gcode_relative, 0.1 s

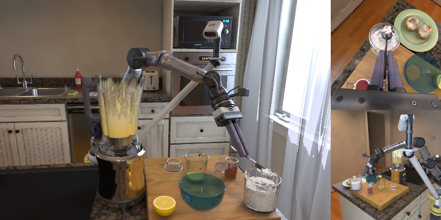R 450 446 173, 61 23 -76, 46 -88 10, 6. Camera 1061 137 464, -96 13 -25, 13 99 1

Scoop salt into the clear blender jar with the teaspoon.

G91 G1 X0.0 Y-0.7 Z-3.5 A1.8 B-3.4 C-0.1 S0.4
